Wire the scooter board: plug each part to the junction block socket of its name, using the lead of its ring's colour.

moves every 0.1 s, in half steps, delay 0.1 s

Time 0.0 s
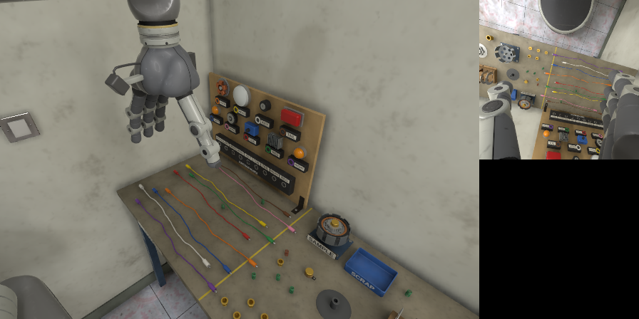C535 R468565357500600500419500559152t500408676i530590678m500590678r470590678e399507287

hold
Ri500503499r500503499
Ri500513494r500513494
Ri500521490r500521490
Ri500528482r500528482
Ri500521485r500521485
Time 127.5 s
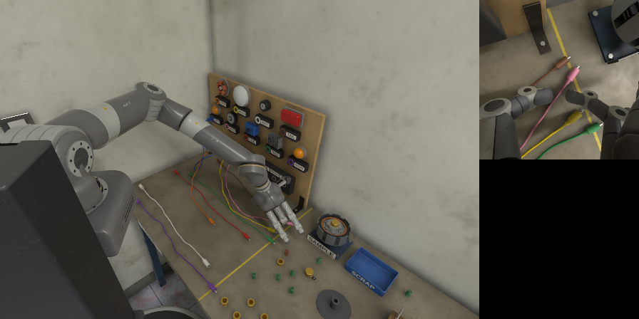C535 R539691425543590504530490405015t500480658i530625657m500518660r470621660e425581445

Rt500503500
Rt500503500
Rt500501499i500499501m500497499r500503497
Ri500501500m500499500r500504497
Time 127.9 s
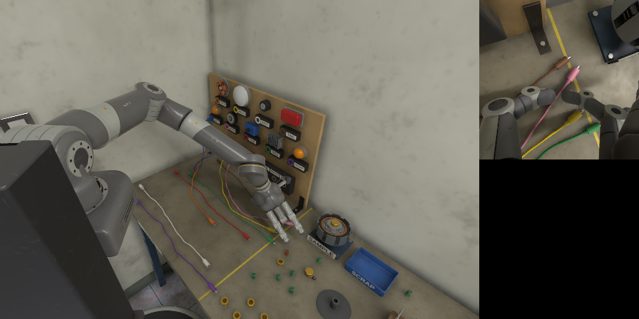C535 R539691425543590504530490405008t500483658i530625657m500514660r470621660e425581445

R500500500499504501500t500501499i500499501m500497499
R501502499500514506500t500501500i500500499m500501500r500505496
R506504498501522507500i500499500r500502498
R507504499499524508500i500503497
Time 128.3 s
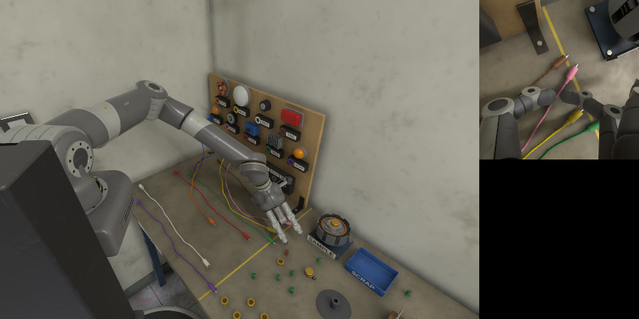C535 R539692424541591501523490403006t500484658i530622660m500512660r470625657e426580445

R506502498498526510500
R506502498499526508500i500505496r500502498
R506502498499524508500i500505496
R506504498501524510500
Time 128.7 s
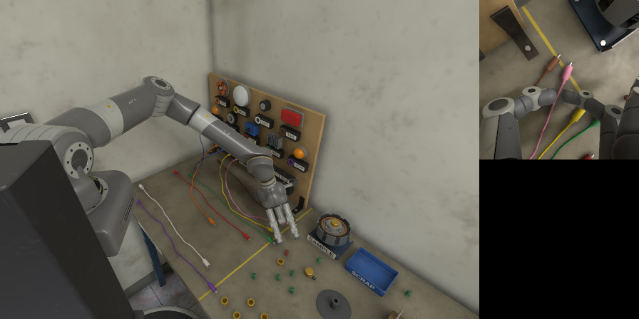C535 R540692424534594493505491401007t500484658i530623659m500514660r470622659e432577444

R507504496501526510500i500501499
R504504496498526510500i500501499
R504504496498524510500
R506504498499524508500
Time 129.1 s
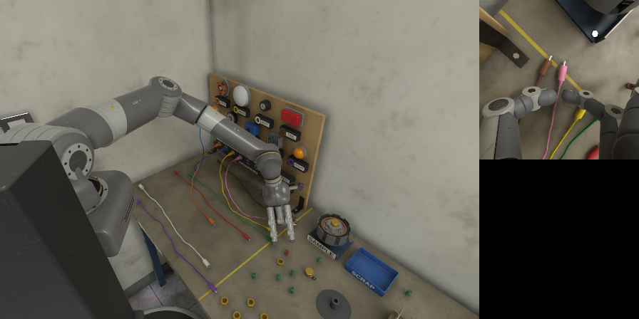C535 R541693423525596487486490401007t500484658i530624658m500514660r470622659e439576442

R506506498501522507500
R504514499501512504500
R504520499
R506518500
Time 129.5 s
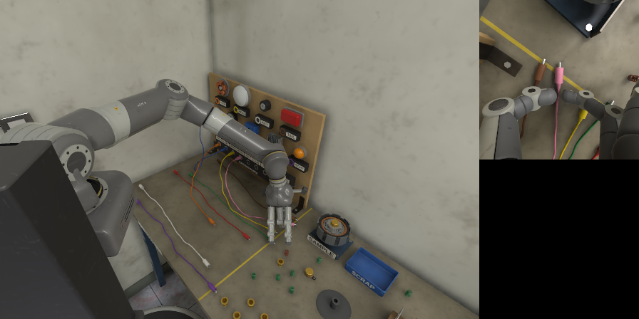C535 R542696422519597484474489404007t500484658i530624658m500514660r470623659e444578440

R507514499500500500500
R510508496
R510504496
hold
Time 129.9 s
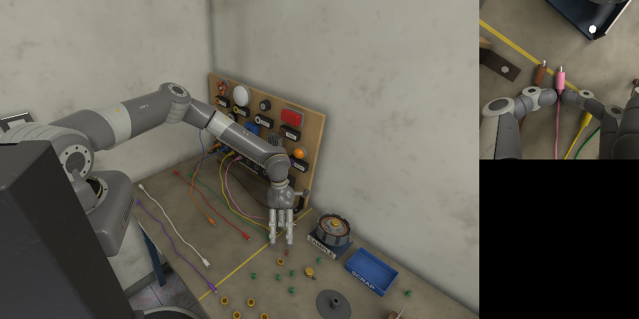C535 R544698422519597484474489404006t500484657i530624658m500514660r470623659e447580438

R501504499t500500501
R501504499
Rt500504501i500501499m500495500r500502498
hold
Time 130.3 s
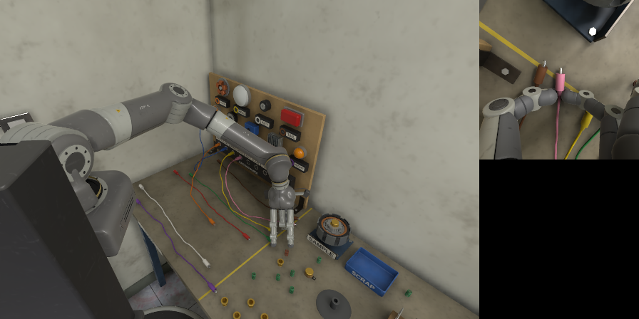C535 R544698422519597484474490404006t500485657i530624658m500514660r470622659e447580438

Rt500500501m500499500
Rt500503498i500500499m500495497r500501499
Ri500498501r500499501
Rt500503499i500497502r500498502
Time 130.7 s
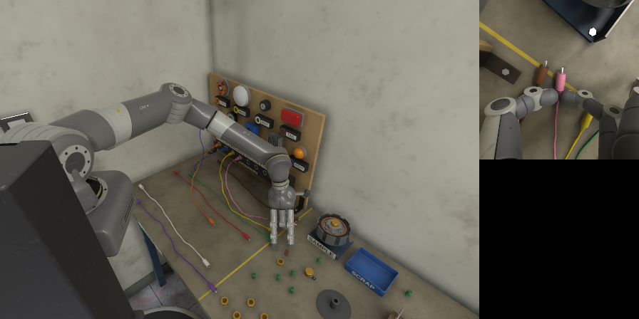C535 R545698422519597484474490404001t500487657i530620661m500511659r470621661e447580438

Ri500499501r500498502
Rt500503499i500501499m500495498r500498502
Ri500501499r500497502
R497498497t500504498i500499500m500494497r500496503
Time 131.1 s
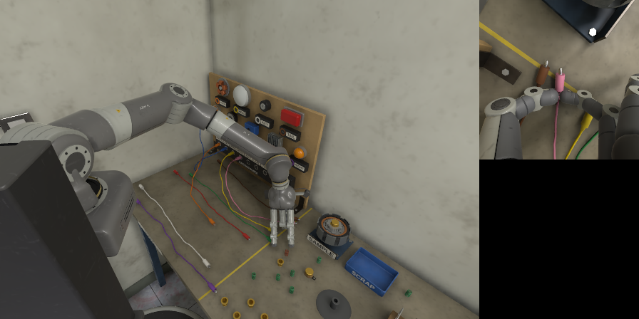C535 R545698422519597484474490404000t500487657i530616665m500511659r470618663e447580438

R486486491i500499500m500493496r500496503
R474468488t500505498i500500499m500492496r500493505
R457448490t500504498i500501500m500493497r500492505
R445436498500496500500i500501500m500495497r500492505
